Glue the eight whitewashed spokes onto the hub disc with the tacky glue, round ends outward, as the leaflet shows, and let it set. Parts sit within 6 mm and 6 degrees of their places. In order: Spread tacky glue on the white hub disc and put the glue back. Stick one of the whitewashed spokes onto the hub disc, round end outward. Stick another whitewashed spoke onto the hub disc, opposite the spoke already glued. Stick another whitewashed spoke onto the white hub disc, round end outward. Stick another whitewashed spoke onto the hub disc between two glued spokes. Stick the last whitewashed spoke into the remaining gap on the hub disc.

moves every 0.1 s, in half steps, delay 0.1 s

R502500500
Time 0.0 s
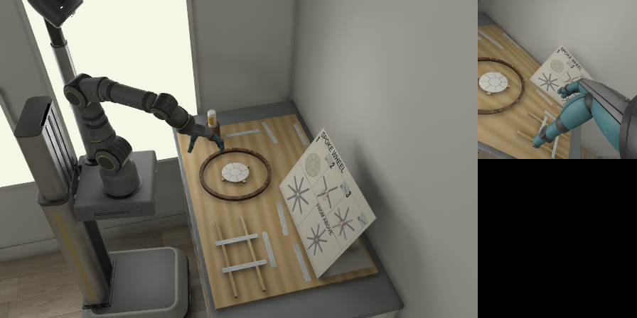C544 R469754524500600500600500510081t513490603i518589604m503590605e373715552

B502500506
B507501521
B512502538
B515502546
B514502542
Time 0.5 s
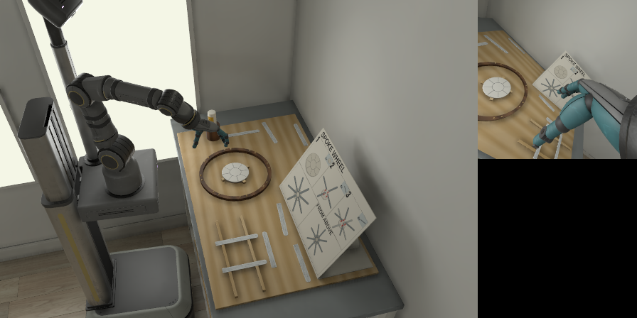C544 R474754534500600500598500519081t513490603i518589604m503590605e376715553

B509501527
hold
hold
hold
hold
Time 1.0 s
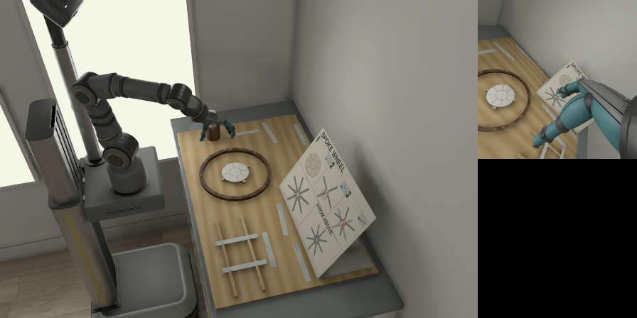C544 R477754540500600500597500523081t513490603i518589604m503590605e378715554

hold
R498510532500502500500t500505501i500495501m500494500
R495520566500504500500t500511501i500489501m500489500
R490528602500504500500i500488501m500488500
R488530621500506500500t500512500i500488500m500488500
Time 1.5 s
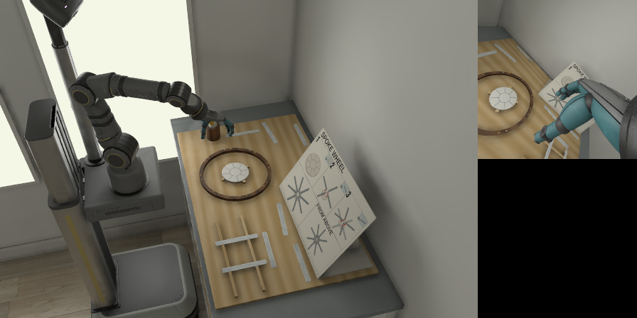C544 R476757549500600500598500521068t513499605i518579606m503580605e375716555

R488528631500506500500t500506500i500498500m500497500
R487524635500506500500t500513500i500493500m500496500
R485522635502506500500t500503500i500499500
R485522635502506500500t500503500i500497500m500495500
R485522635502506500500t500507500i500496500m500497500
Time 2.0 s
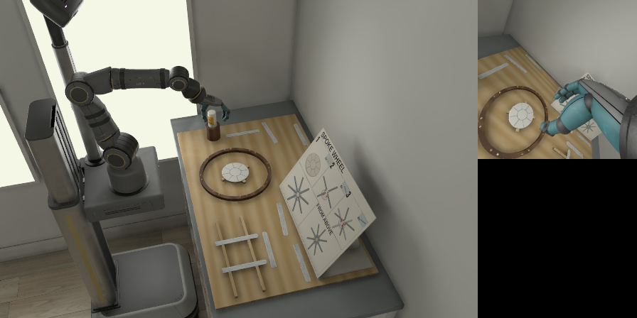C544 R473762579500600500599500517051t513509605i518572606m503573605e370718559

R487524635500506500500t501523496i500486499m500493499e512500527
R487526635502506500500t500502500i500499500m500499500e522498530
R488532633502508500500t500493500m500499500
R488538631502506500500
R488548627502506500500
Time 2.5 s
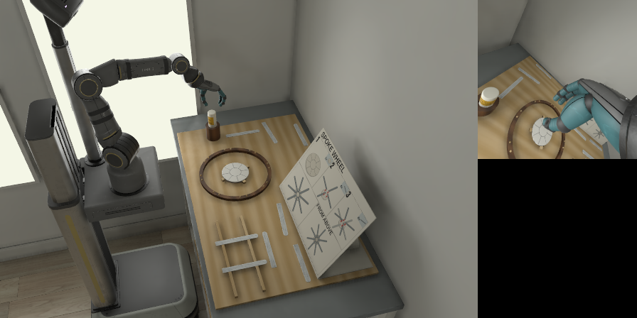C544 R469769609500600499599500511045t513512604i518569606m504569605e375717565

R489564619502506500500e551498536
R488580605502506500500e542506551
R492590576502506500500
R496590548502504500500
R498574520
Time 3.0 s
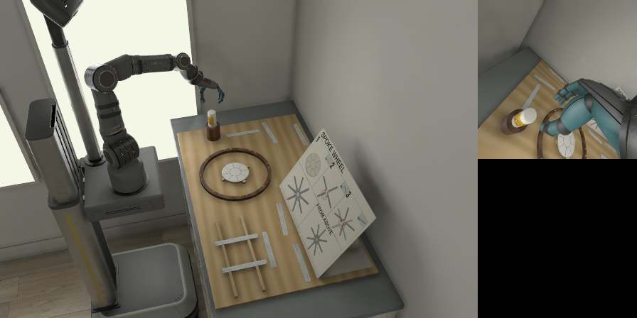C544 R467785629500600499600500506048t513509604i518570606m504569605e383719576

R500550506
R500524498
hold
R502502496
hold
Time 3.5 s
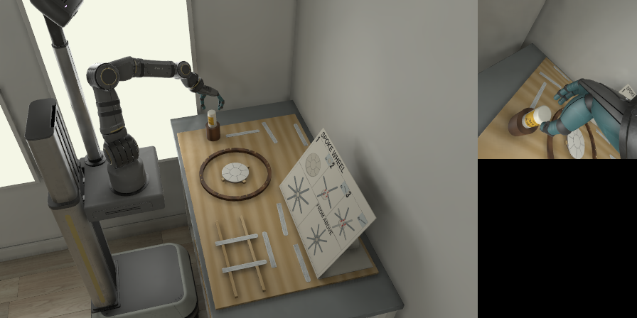C544 R467792630500600500600500506048t513509604i518570606m503569605e382721579

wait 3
R502498498
hold
hold
R502534498
R502564498500502500500
R502576498
R502560500
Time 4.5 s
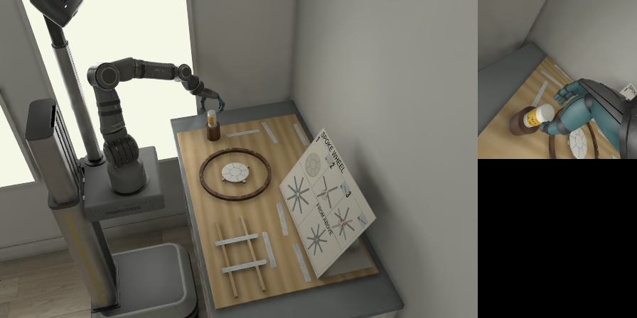C544 R467799630500600500600500506048t513509604i518570606m504569605e382723584

R502540500
R502524498
hold
R500504498
hold
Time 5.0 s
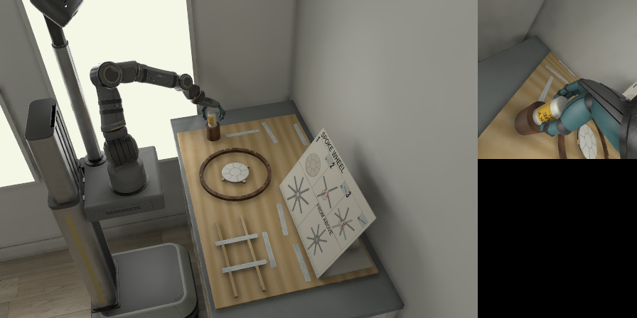C544 R467806630500600500600500505048t513509604i518570606m504569605e383725587

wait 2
Rt500504500i500498500m500497500
Rt500506500i500496500m500495500
Ri500496500m500495500
Rt500505500i500495500m500495500
Rt500504500i500495500m500495500
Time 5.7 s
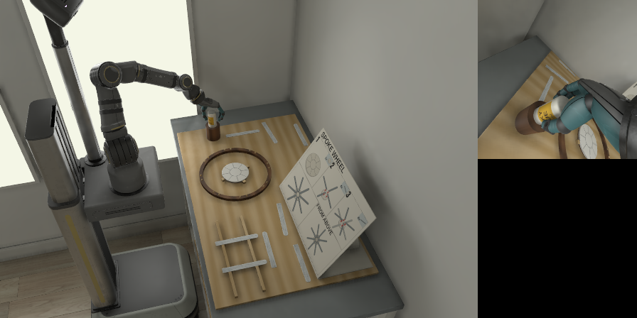C544 R467806630500600500600500506039t513514604i518566606m504565605e382725587

Rt500504500i500494500m500495500
Rt500504500i500494500m500495500
Rt500504500i500494500m500495500
Rt500499500i500499500m500495500
Rt500503499i500497499m500500499
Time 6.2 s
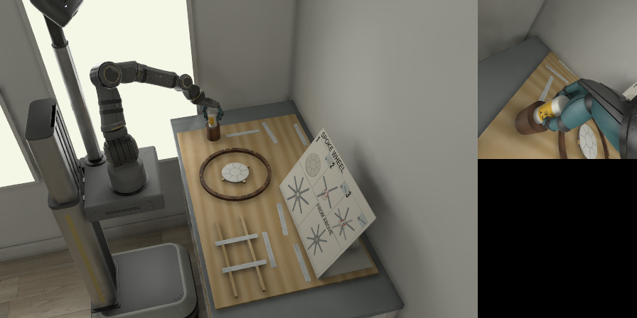C544 R467806630500600500600500506030t513517605i518560606m504558605e382725587

Rt500508498i500495498m500500499
Rt501512498i500493498m500499499
R502498498t501510499
R502488498
R502476498
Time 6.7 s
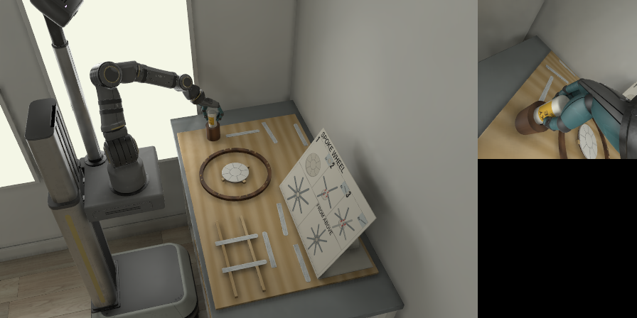C544 R467806630500600500600500506028t513518605i518559605m503559605e382724587

R502458498t501509498
R502444498
R502430498
R502422494t501510498i499492499m500497499e505480460
R512426475500508500500e507482460
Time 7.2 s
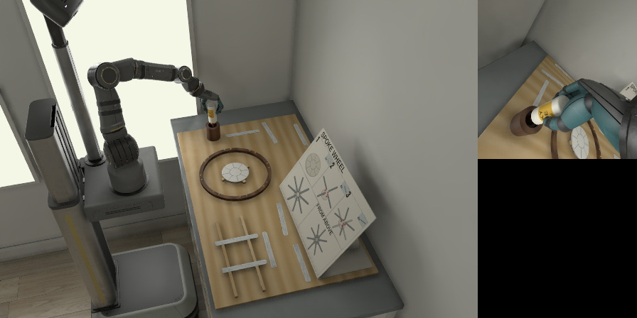C544 R467794630500600500600500506028t513518604i518559605m503559605e382721581

R526438450500518500500
R544456419500526500500
R556470396500532500500
R564484381500534500500
R564494377500536500500
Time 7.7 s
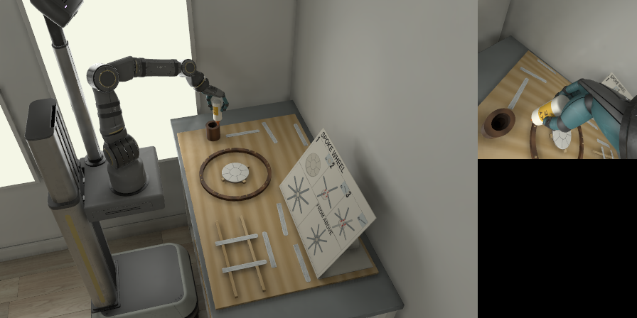C544 R476784613500600500599500487028t513518604i518559606m503558605e384719575

R564504375500536500500
R564510377498536500500
R564516377498536500500
R564522379500534500500
R564530381500534500500
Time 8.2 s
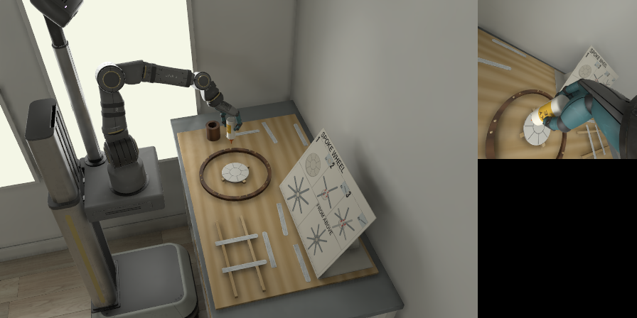C544 R490786586500600500592500461028t513518604i518559606m503558605e392718575

R561540386500534500500
R550554406498532500500
R538562431500528500500
R521556460500518500500
R510540481
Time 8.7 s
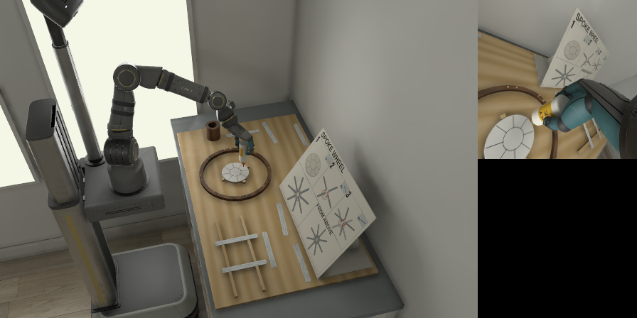C544 R500798567499600500581500441028t513518604i518559606m503558605e404723582

R500520494
R500508498
hold
hold
hold
R502514504
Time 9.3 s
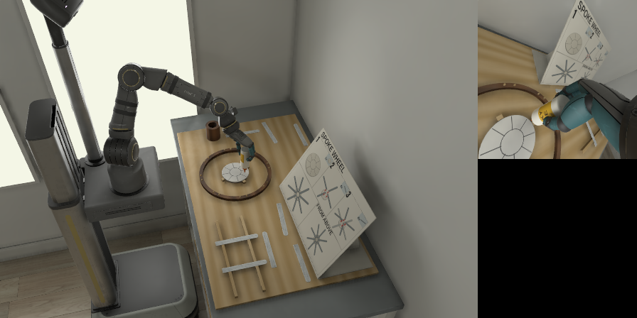C544 R500801567500600500580500440028t513518604i518559606m503558605e405724584

R502528506
R502534506
R500526502
R498514502
R494506504
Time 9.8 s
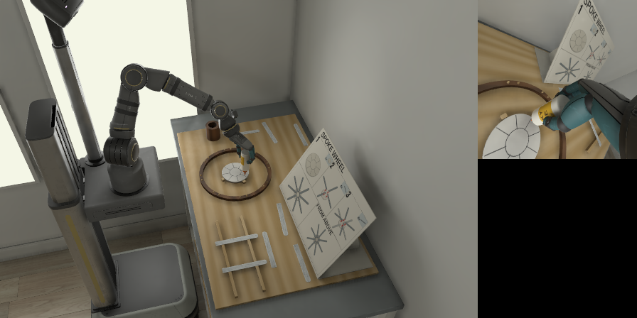C544 R500806568500600500580500440028t513518604i518559606m503558605e407726586

R487502507
R485498509
R487490507
R495482508
R502486522
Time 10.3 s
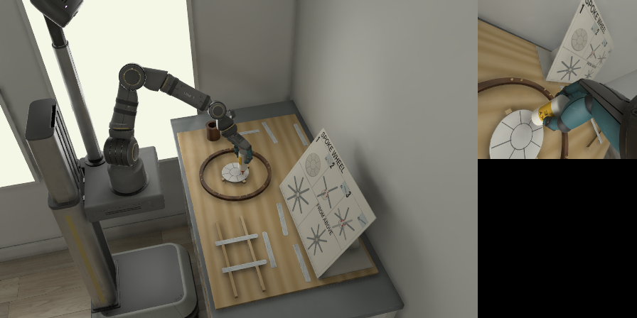C544 R498806570500600500580500440028t513518604i518559606m503558605e404725586

R509496539
R507508539
R504514520
R506510504e508502503
R510504501e510500499
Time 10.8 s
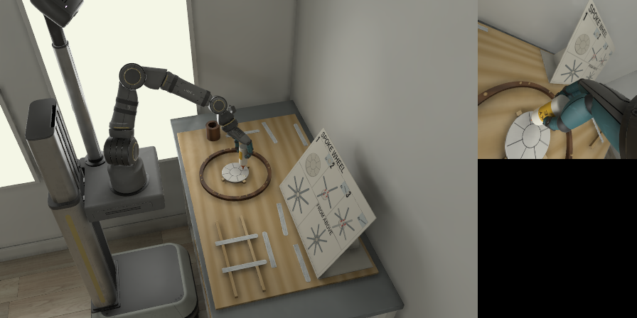C544 R499806576500600500580500440028t513518604i518559606m503558605e405727589

R516500501e514502499
R518500503e514506501
R514490501
R506484504
R484484525
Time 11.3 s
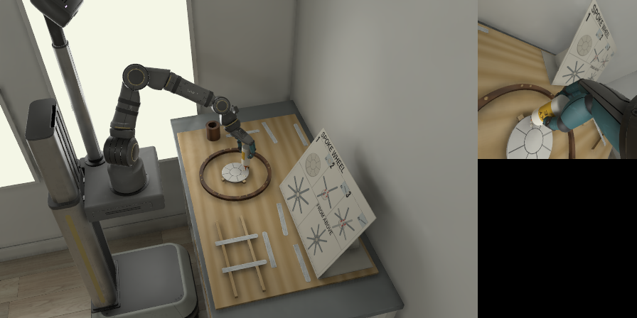C544 R502806576499600500580500440028t513518604i518559606m503558605e407728589

R466494548
R468508544
R482514523
R494512502
R497506492
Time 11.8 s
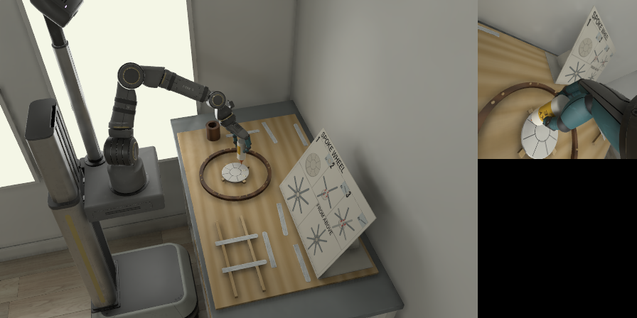C544 R497806583500600500580500440028t513518604i518559606m503558605e402728591

R493500487
R491498483
R493490485
R493484491
R476486500
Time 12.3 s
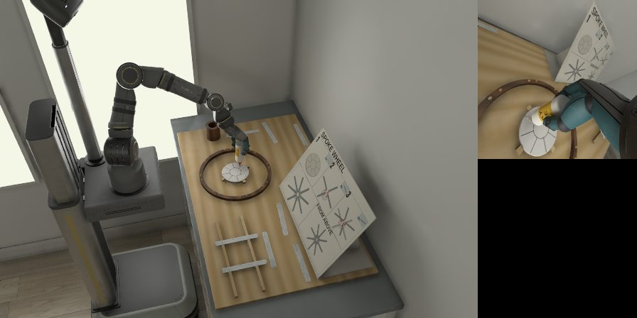C544 R495806581500600500580500440028t513518604i518559606m503558605e401727590

R459496505
R461508505
R480514502
R494512504
R499506508
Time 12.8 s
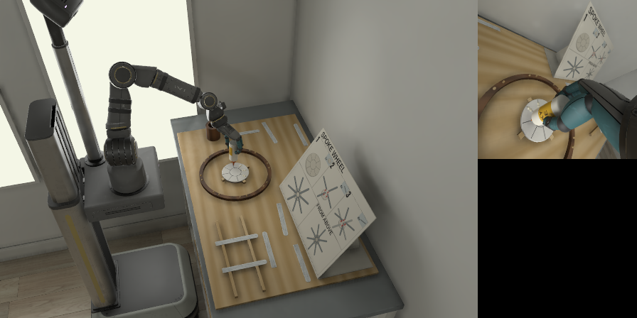C544 R489806581500600500580500440028t513518604i518559606m503558605e396726589

R497500514
R497496518
R499490514
R496484502
R475486480e476482476
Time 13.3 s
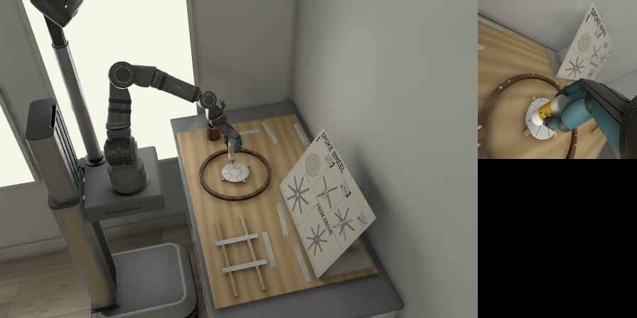C544 R488806585500600500580500440028t513518604i518559606m503558605e395726590

R453494464e458478467
R456508466e466484475
R475514480e485496491
R499512492e502500502
R508506495e508500503
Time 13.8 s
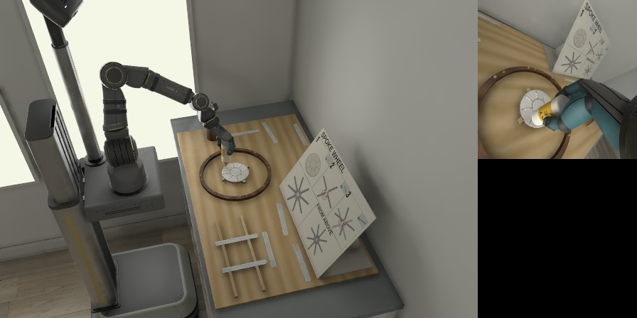C544 R482806580500600500580500440028t513518604i518559606m503558605e390723586

R515502491
R517498489
R513490491
R507484490
R498486474
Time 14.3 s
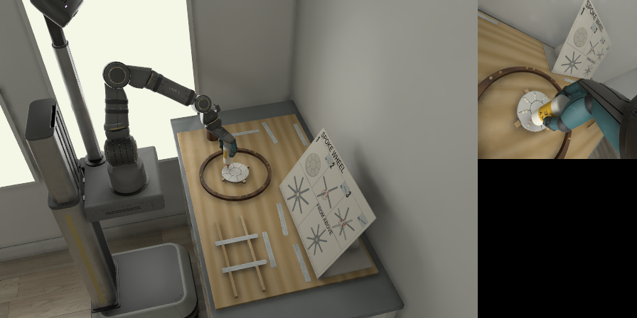C544 R484806578500600500580500440028t513518604i518559606m503558605e392723585

R495494456
R495508459
R498514478
R497512492
R492506497
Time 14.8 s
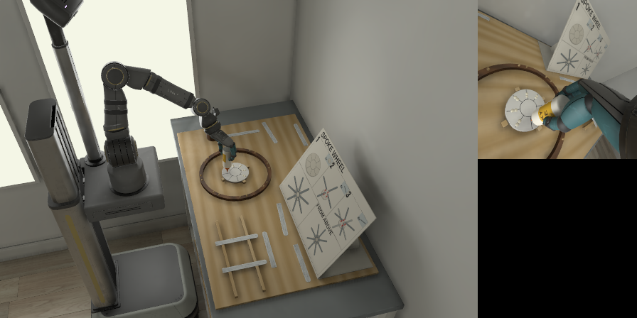C544 R483806572500600500580500440028t513518604i518559606m503558605e392722583

R486500495
R482498495
R486490495
R496484494
R518486471
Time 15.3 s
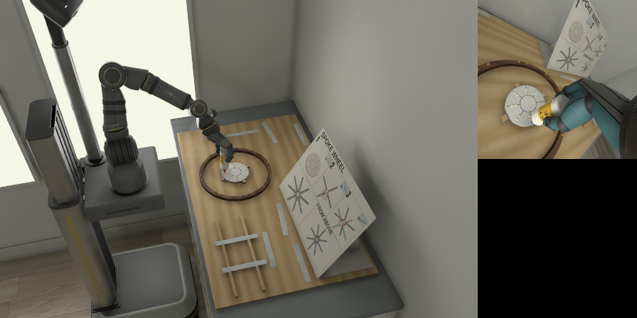C544 R480806571500600500580500440028t513518604i518559606m503558605e388721582

R536496451
R534508452
R520514473
R508510497
R506506506
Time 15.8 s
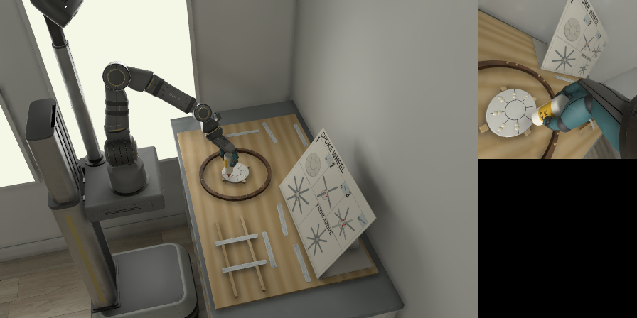C544 R485806564500600500580500440028t513518604i518559606m503558605e395721581

R509500513
R511498515i499492498m501498500
R509490511
R508484505
R524486496
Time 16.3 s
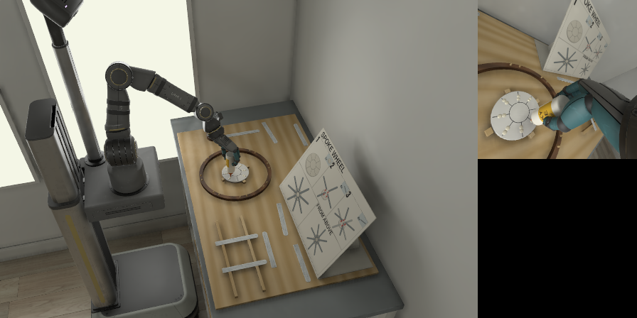C544 R487806567500600500580500440028t513518604i517559606m504559605e395721582

R543496493
R541506493
R525514494
R508510495
R503506490
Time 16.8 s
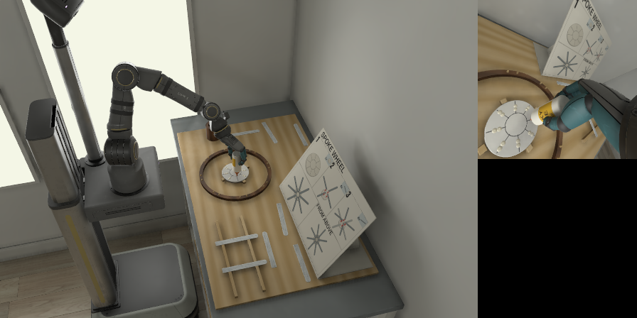C544 R493806566499600500580500440028t513518604i517559606m504559605e401722583

R503502484
R504494480
R505462484e490486473
R503432492e477480462
R500438496e478482468
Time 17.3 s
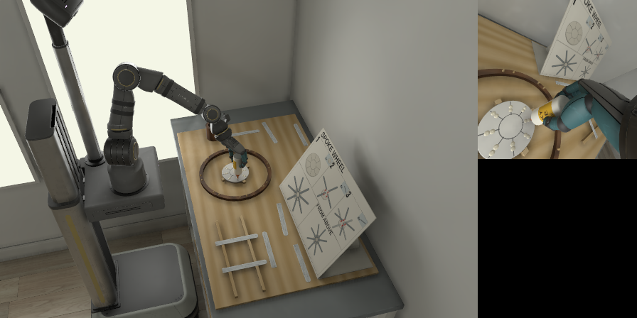C544 R494803563500600500580500440028t513518604i517559606m504559605e400720579

R500466498
hold
hold
hold
R490494529500492500500
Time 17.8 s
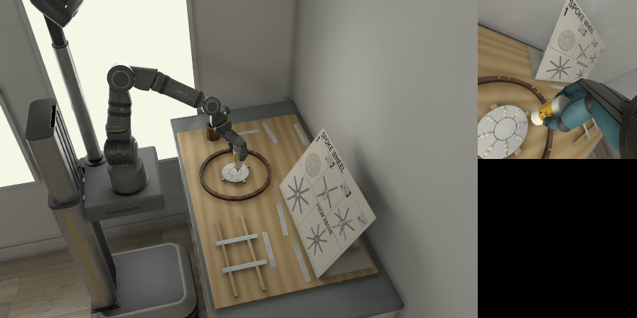C544 R494797563500600500580500440028t513518604i517559606m504559605e399719577

R477490560500482500500
R463482593500472500500
R457478609500468500500
R455476617500466500500
R453474619500466500500
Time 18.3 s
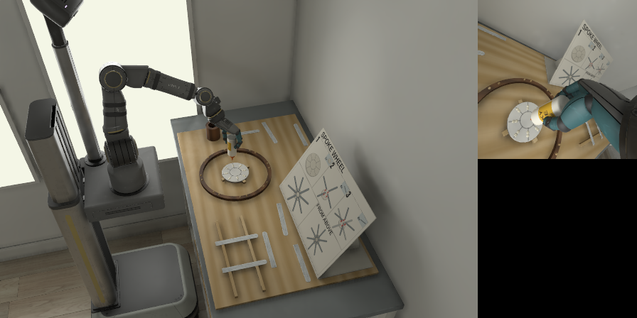C544 R486793582500600500590500457028t513518604i517559606m504559605e390718576

R453474619500464500500
R452474621502464500500
R454474621502464500500
R452476621500466502500
R452482621500466502500
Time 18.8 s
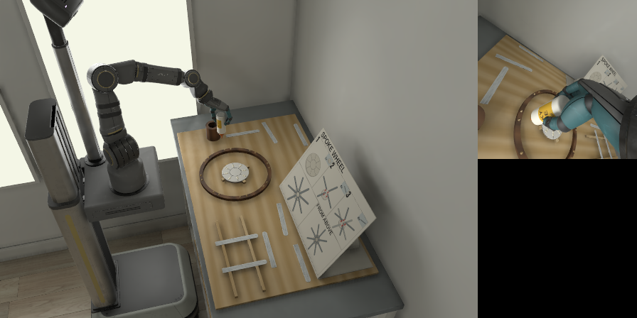C544 R475788609501600500598499483028t513518604i517559606m504559605e383719574

R453490617500466502500
R462508601502468500500
R470528578502472500500
R484552547502482500500
R492568519
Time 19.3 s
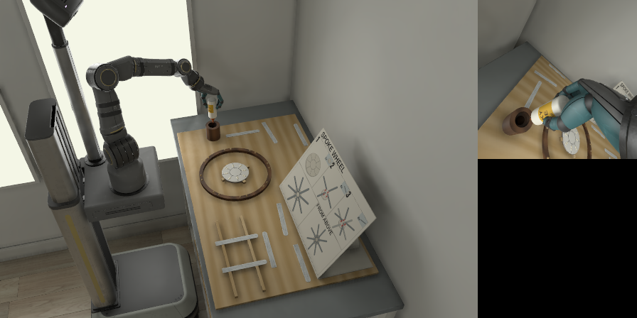C544 R467791630500600499600500505028t513518604i517559606m504559605e383720579

R500572502
R502566496
R502550496
R502536498
R500522498
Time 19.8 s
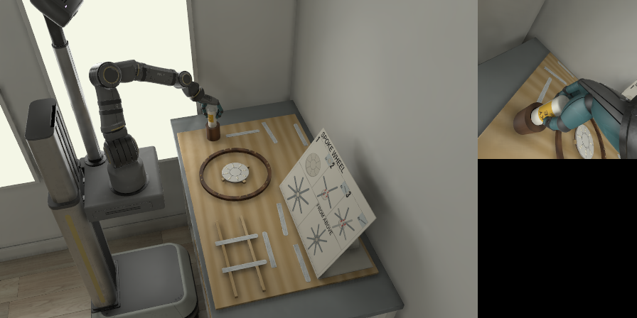C544 R467804630500600500600500506028t513518604i517559606m504559605e383724585

R502512498
hold
hold
hold
Rt501508498i500494498m499498499
Rt500503500i500498500m500499500
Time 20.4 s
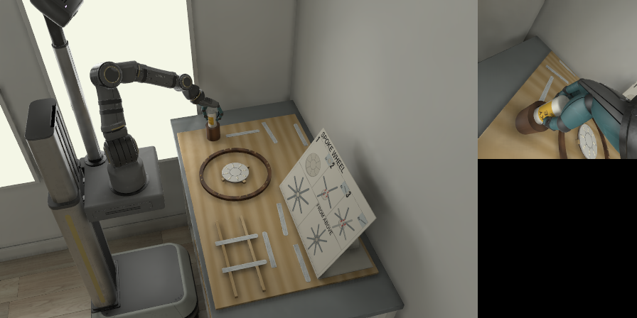C544 R467806630500600500600500506028t513518604i517559606m504559605e383724586

R500500498t500499500i500501500m500501500
Rt500499500i500501500m501502500
Rt500498500i500502500m500503500
Rt500498500i500502500m500503500
Rt500495500i500506500m500506500
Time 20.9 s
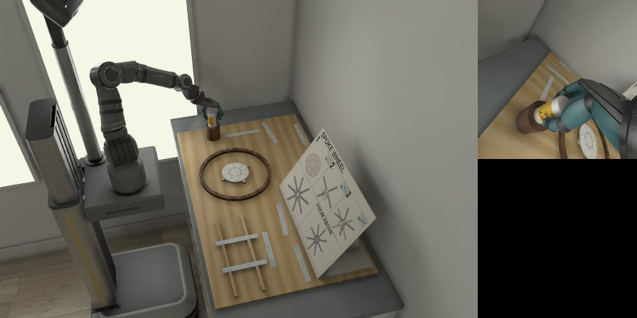C544 R466806630500600500600500506033t513516605i517562606m504561605e383724586

Rt500493500i500509500m500509500
Ri500507500m500507500
hold
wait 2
R502496498
R502482498
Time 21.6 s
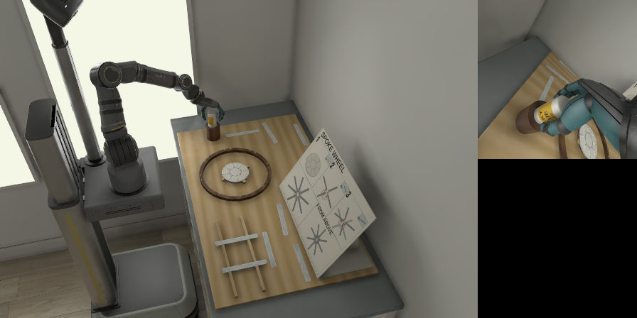C544 R466806630500600500600500506048t513509605i517570606m504570605e383724586

R502464498
R502442498e502482468
R502432496e505480460
R505436486
R508450479
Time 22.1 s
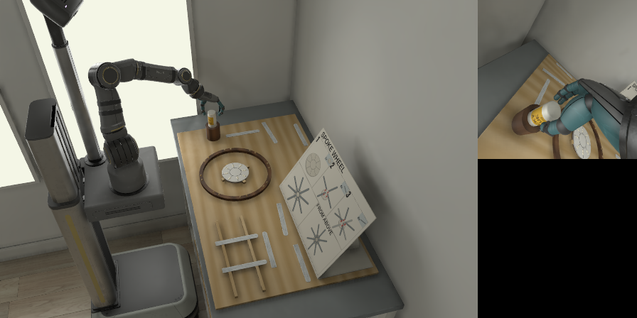C544 R467796630500600500600500506048t513509605i517570606m504570605e383721579

R508470481
hold
hold
R502500498
hold
